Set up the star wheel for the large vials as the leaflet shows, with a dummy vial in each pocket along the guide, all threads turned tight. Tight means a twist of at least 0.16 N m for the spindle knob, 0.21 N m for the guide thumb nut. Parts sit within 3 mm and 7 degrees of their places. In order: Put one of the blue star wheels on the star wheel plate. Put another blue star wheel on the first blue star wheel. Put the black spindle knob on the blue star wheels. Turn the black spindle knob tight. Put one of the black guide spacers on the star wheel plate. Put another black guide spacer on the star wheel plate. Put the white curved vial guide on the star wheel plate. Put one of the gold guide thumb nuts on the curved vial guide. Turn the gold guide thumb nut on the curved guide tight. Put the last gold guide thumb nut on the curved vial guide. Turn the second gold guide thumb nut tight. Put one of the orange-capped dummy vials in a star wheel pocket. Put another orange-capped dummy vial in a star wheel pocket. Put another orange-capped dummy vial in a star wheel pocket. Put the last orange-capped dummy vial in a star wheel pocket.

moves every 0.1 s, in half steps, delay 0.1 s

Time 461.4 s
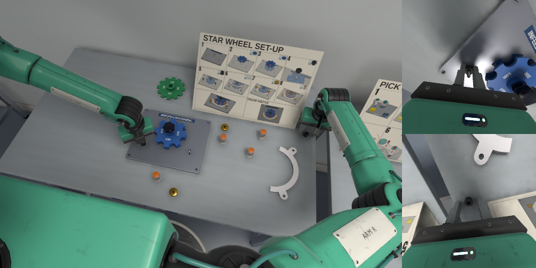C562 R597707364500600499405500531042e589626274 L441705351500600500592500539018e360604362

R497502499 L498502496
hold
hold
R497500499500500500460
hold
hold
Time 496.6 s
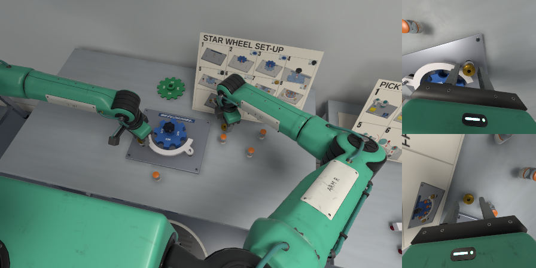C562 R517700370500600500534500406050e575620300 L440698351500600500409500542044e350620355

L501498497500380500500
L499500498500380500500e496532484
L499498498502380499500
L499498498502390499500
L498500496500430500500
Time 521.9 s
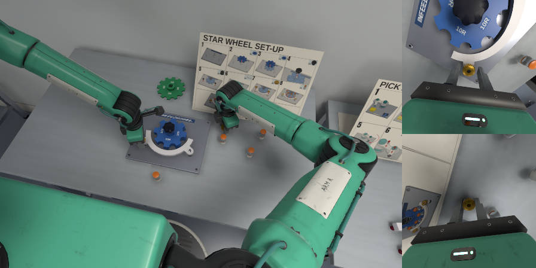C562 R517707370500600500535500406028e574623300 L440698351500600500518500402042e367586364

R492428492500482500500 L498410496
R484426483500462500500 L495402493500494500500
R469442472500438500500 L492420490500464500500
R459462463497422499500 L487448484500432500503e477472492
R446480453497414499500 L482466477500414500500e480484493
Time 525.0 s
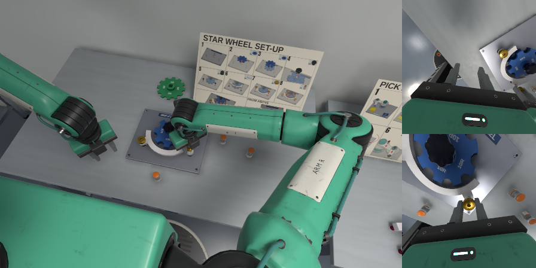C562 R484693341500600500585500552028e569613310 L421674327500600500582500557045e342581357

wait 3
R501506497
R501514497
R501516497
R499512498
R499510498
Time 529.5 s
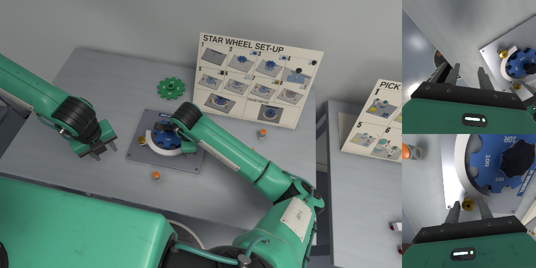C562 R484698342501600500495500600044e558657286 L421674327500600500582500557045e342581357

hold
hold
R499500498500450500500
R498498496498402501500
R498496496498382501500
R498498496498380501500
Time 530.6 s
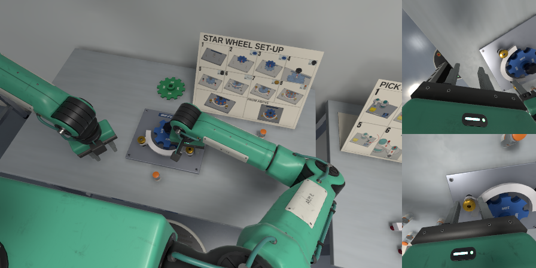C562 R484698341500600500400500496044e566640296 L421674327500600500582500557045e342581357

R501498497500380500500
R499498498500380500500
R499496498500382500500
R500496500500382500500
R501498497497380499500
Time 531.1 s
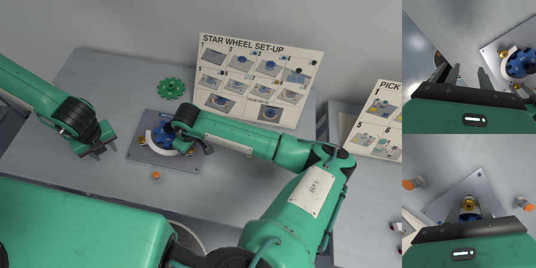C562 R484697341500600501459500409044e569630302 L421674327500600500582500557045e342581357

R501498497497380499500
R499498498498380501500e501458523
R499498498500380500500
R499498498500382500500
R499498498498380501500
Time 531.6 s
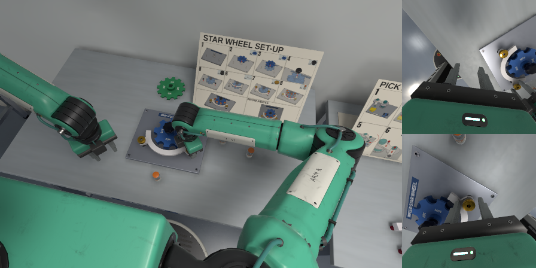C562 R484697341500600500563500422044e569619308 L421674327500600500582500557045e342581357

R499496498497380499500
R501496497499380498500
R501498497500380500500
R499498498498382501500
R499498498500388500500
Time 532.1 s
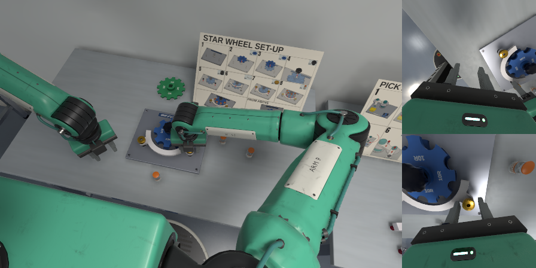C562 R484697341500600500598500521044e568611312 L421674327500600500582500557045e342581357

R500498500500428500500
R499498498500474500460
R501498497500496500460
R501498497500500500464
hold
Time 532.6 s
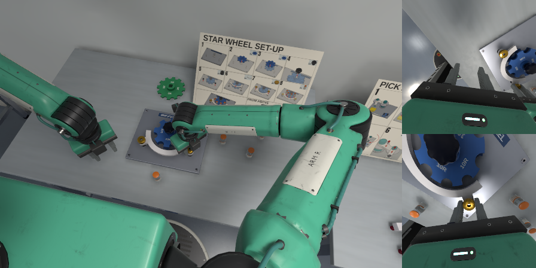C562 R484697341500600500580500560027e567608313 L421674327500600500582500557045e342581357

hold
hold
R501498497500550500500
R501498497500600500500
R501498497500618500500e504528488
R501500497500620500500
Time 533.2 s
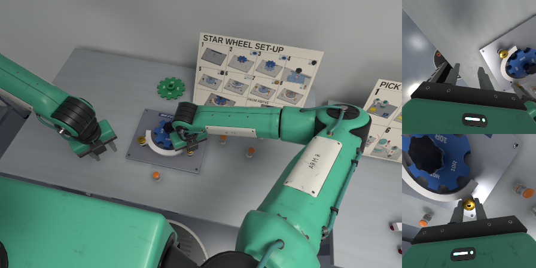C562 R484697341500600500598500518026e568613311 L421674327500600500582500557045e342581357

R501500497502620499500
R501500497502620499500
R501500497500620500500
R501500497502620499500
R501500497502620499500
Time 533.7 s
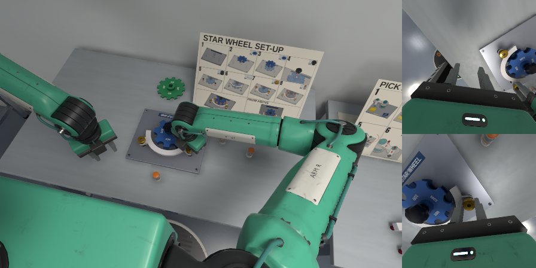C562 R484697341500600499560500420026e569622307 L421674327500600500582500557045e342581357

R501500497502620499500
R501500497503620501500
R501500497503620501500e499532481
R501500497502618499500
R501500497502618499500
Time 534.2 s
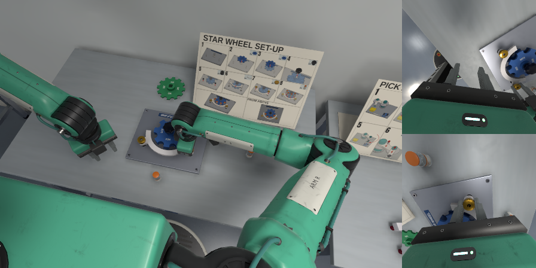C562 R484697341500600499456499410026e568631301 L421674327500600500582500557045e342581357

R499500498502620499500
R499500498502620499500
R499500498504620498500
R499500498504620498500
R499500498502620499500
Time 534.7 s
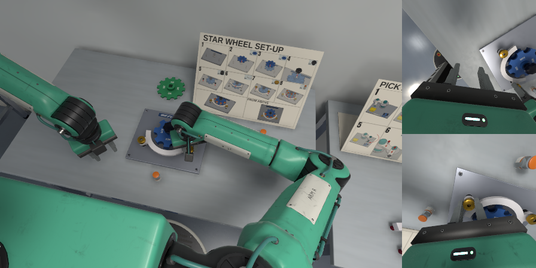C562 R484697341500600500400500499026e566642295 L421674327500600500582500557045e342581357

R499500498502620499500
R499500498502620499500
R499500498502620499500e478538479
R499500498502620499500
R499500498502612499500
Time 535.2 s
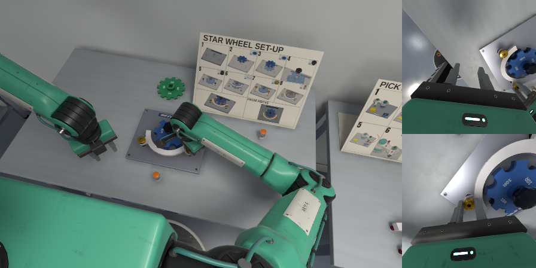C562 R484697341500600500454500589026e560653288 L421674327500600500582500557045e342581357

R501500497502570499500
R501498497502526499518
hold
hold
hold
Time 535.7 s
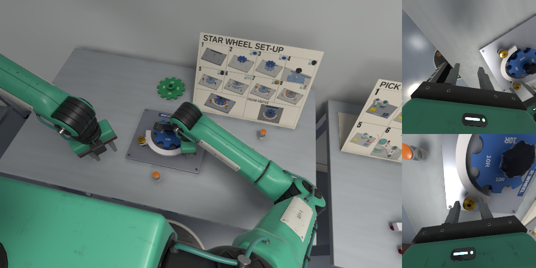C562 R484697341500600500495500600044e558657286 L421674327500600500582500557045e342581357

hold
hold
R500500500500450500500
R500500500498402501500
R502498499498382501500
R499498498500380500500
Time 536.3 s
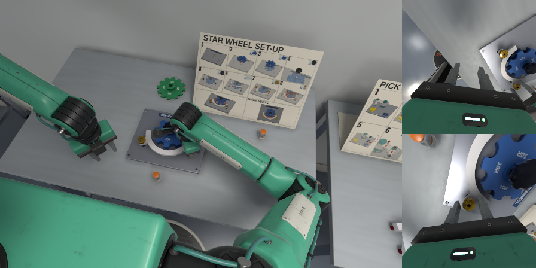C562 R484697341500600500451500587044e562650290 L421674327500600500582500557045e342581357

R499498498500380500500
R498498496498380501500
R501498497498382501500
R501498497500380500500
R501498497500380500500
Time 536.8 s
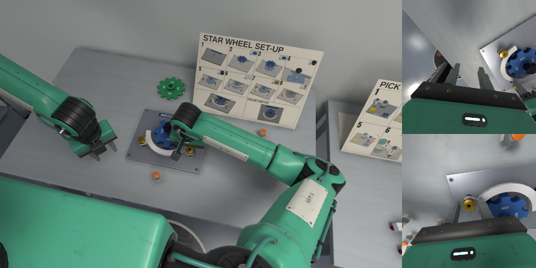C562 R484697341500600500400500496044e567639297 L421674327500600500582500557045e342581357

R499498498497380499500
R499498498497380499500
R499498498498380501500
R501498497498382501500
R501496497500382500500
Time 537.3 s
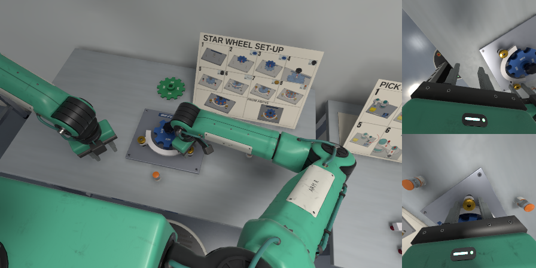C562 R484697341500600500459500409044e568629303 L421674327500600500582500557045e342581357

R499496498500380500500
R499498498498380501500
R499498498498380501500e498460522
R499498498498380501500
R499498498500380500500
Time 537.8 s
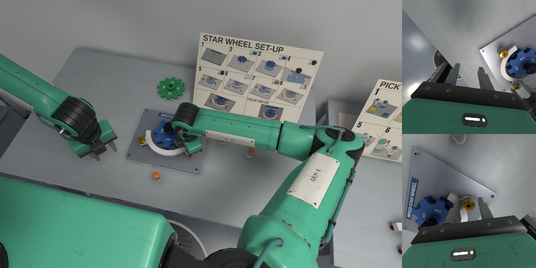C562 R484697341500600500563500422044e569619308 L421674327500600500582500557045e342581357

R501498497500380500500
R501498497500382500500
R500498500499382498500
R499498498499380498500
R499498498497388499500
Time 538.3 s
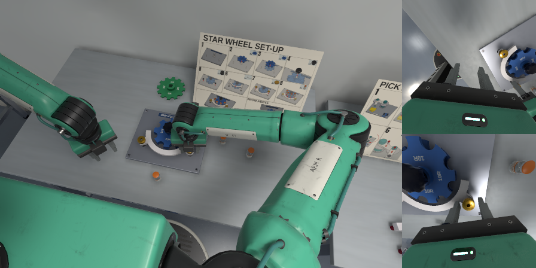C562 R484697341500600500598500521044e567610312 L421674327500600500582500557045e342581357

R499498498498428501500
R499498498500474500460
R501498497500496500460
R501498497500500500460
hold
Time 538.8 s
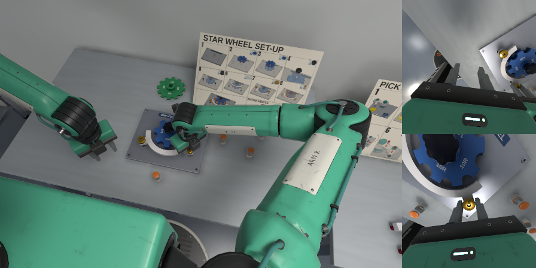C562 R484697341500600500580500560028e567608314 L421674327500600500582500557045e342581357

hold
hold
R501498497500550500500
R502498499502598499500
R502498499502618499500e505528487
R501498497502620499500
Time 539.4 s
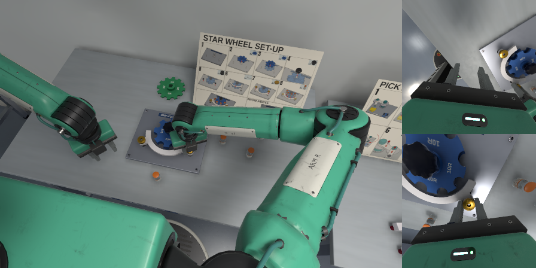C562 R484697341500600500600500508028e568612311 L421674327500600500582500557045e342581357

R501498497502620499500
R501498497503620501500
R501498497501620502500
R501500497500620500500
R501500497502620499500
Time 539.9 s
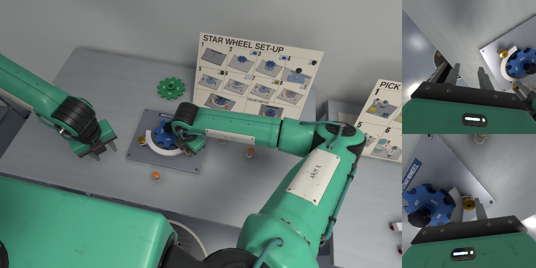C562 R484697341500600500551500414028e569622307 L421674327500600500582500557045e342581357

R501498497502620499500e501532482
R501498497503620501500
R501498497503620501500
R501500497502620499500
R501500497502620499500
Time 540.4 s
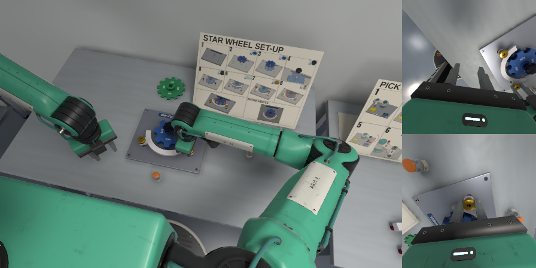C562 R484697341500600500447500416027e568631301 L421674327500600500582500557045e342581357

R501500497502620499500
R501500497502620499500e490534482
R501500497502620499500
R501500497502618499500
R501500497502620499500
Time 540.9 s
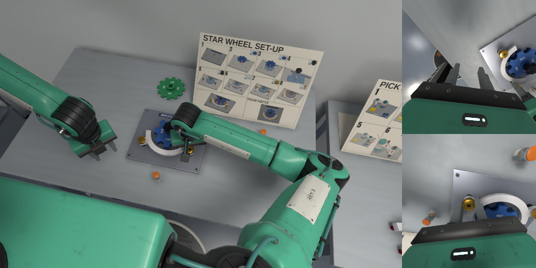C562 R484697341500600500400500510027e566641295 L421674327500600500582500557045e342581357

R501500497502620499500
R501500497502620499500
R501500497502620499500
R499498498503620501500
R499498498503612501500
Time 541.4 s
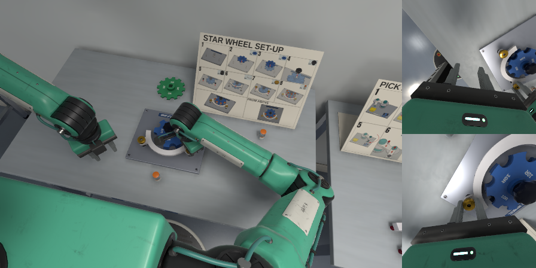C562 R484697341501600500464500593027e560653288 L421674327500600500582500557045e342581357

R501498497501570502500
R501498497501526502517
hold
R499500498
hold
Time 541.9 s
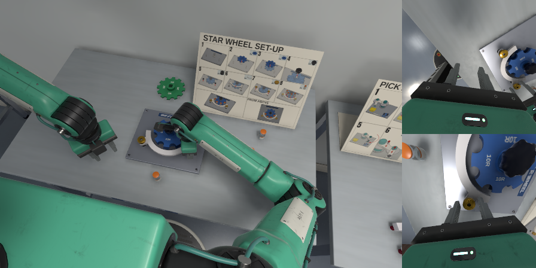C562 R484698341500600500495500600044e558657285 L421674327500600500582500557045e342581357

hold
hold
hold
R499498498499450498500
R499498498499402498500
R502498499500382500500
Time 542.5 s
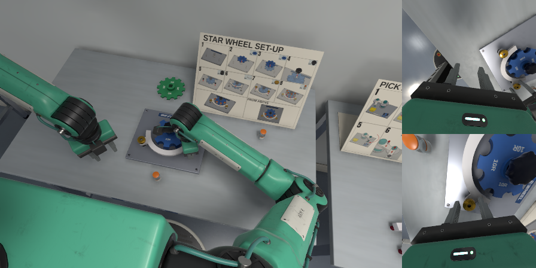C562 R484698341501600500461500592044e560653289 L421674327500600500582500557045e342581357

R501498497498382501500
R501498497498382501500
R499498498500380500500
R499498498500380500500
R501496497498380501500e514452529
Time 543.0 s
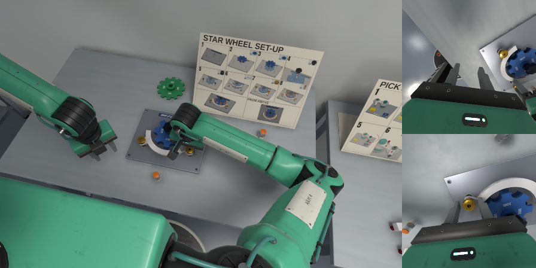C562 R484698341500600500400500507044e566642295 L421674327500600500582500557045e342581357

R501498497498380501500
R501498497500380500500
R499498498500380500500
R499496498498382501500
R499498498497380499500
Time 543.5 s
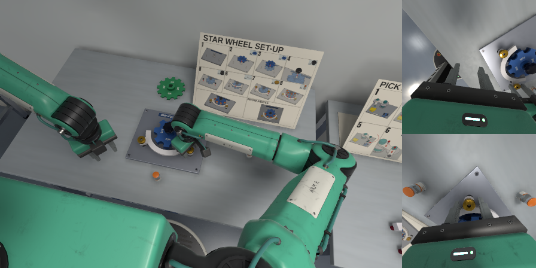C562 R484698341500600500449500414044e568631302 L421674327500600500582500557045e342581357

R499498498499380498500
R500498500500380500500
R501498497498382501500
R501498497498382501500
R499498498498380501500
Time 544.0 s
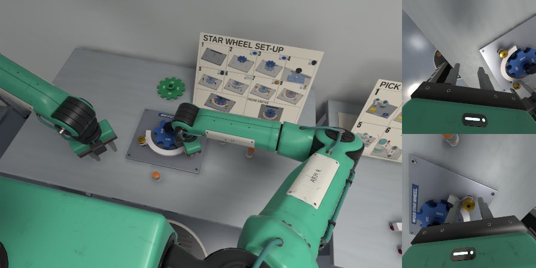C562 R484698341500600500554500416044e569621307 L421674327500600500582500557045e342581357

R499498498500380500500
R500498500500380500500
R499498498499380498500e492460523
R501498497499380498500
R499498498498380501500
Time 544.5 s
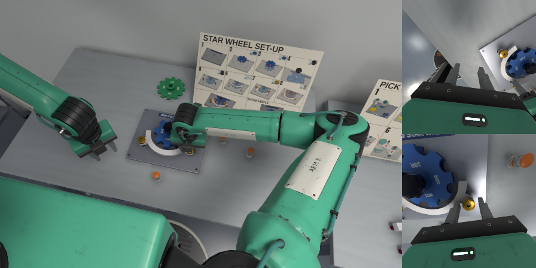C562 R484698341500600500599500510044e568612312 L421674327500600500582500557045e342581357

R499498498498388501500
R500498500500430500500
R501498497500474500460
R501498497500496500460
R501498497500500500466
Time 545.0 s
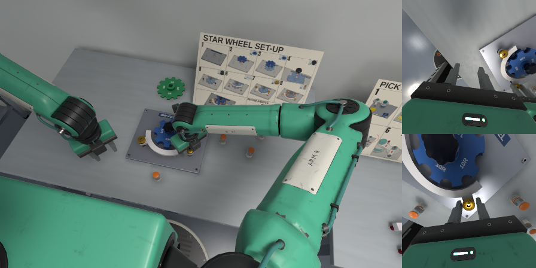C562 R484698341500600500580500560028e567608314 L421674327500600500582500557045e342581357

hold
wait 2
R502498499502550499500
R501498497502600499500
R501498497502620499500
R501498497502620499500
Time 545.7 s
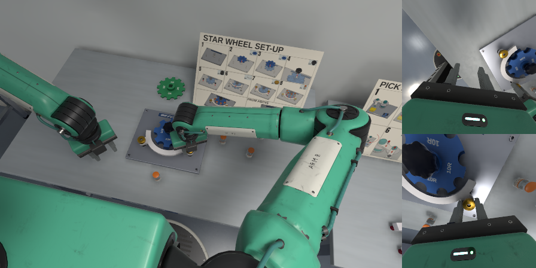C562 R484698341500600500600500507028e568612311 L421674327500600500582500557045e342581357

R502498499500620500500e503532486
R502498499500620500500
R501498497502620499500
R501498497502620499500
R501498497502620499500
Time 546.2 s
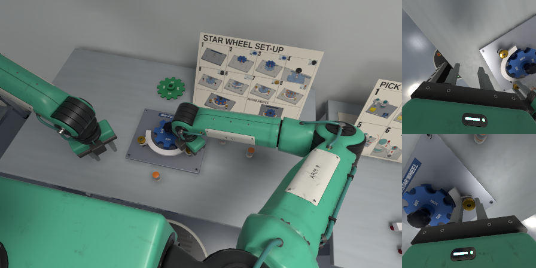C562 R484698341500600500551500414028e569622307 L421674327500600500582500557045e342581357

R501498497502620499500
R501498497502620499500e498532484
R501498497503618501500
R501498497503618501500
R501498497502620499500
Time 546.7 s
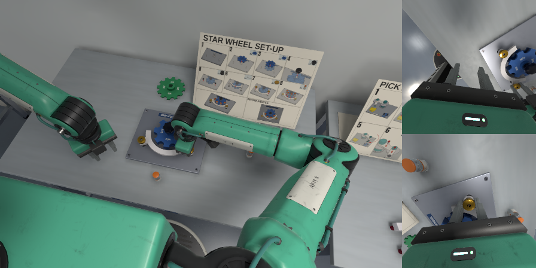C562 R484698341500600499447499415028e568631301 L421674327500600500582500557045e342581357

R501498497502620499500
R501498497502620499500
R501498497502620499500
R501498497502620499500e488534481
R501498497502618499500
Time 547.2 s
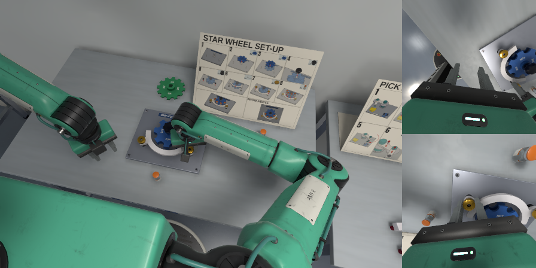C562 R484698341499600500400499510028e566642295 L421674327500600500582500557045e342581357

R499498498502620499500
R499498498502620499500
R499498498502620499500
R499498498502620499500
R499498498502610499500
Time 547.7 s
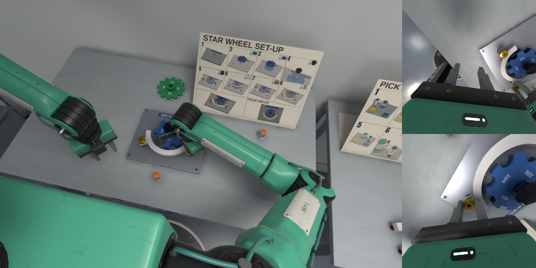C562 R484698341500600500464500593028e561653288 L421674327500600500582500557045e342581357

R499498498502570499500
R499498498502526499516
hold
R499498498501500502500
hold
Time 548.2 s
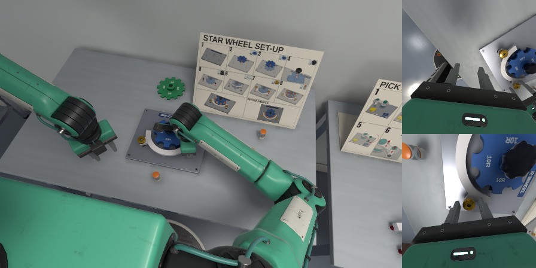C562 R484698341500600500495500600044e558656286 L421674327500600500582500557045e342581357

R501500497500500500500
hold
hold
hold
R499498498500450500500
R501498497500402500500
